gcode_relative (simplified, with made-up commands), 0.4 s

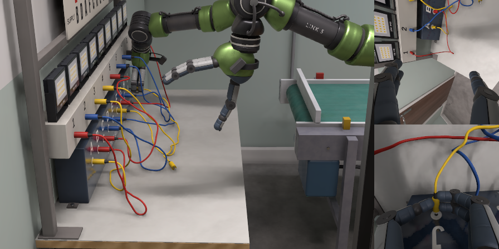R 608 -400 66, 12 6 -99, -7 100 5, 4, tips 0 -13 126, 12 8 130, -12 9 130. L 389 251 261, 71 7 -70, -70 -7 -71, 126, tips 0 75 145, 12 -74 147, -12 -74 147. Base. Camera 336 1355 645, 6 -93 -37, -100 -6 -2

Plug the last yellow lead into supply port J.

T1 G91 G1 X12.9 Y-0.4 Z2.2 A0.0 B0.0 C0.0 S0.0
T2 G91 G1 X-0.4 Y0.2 Z0.1
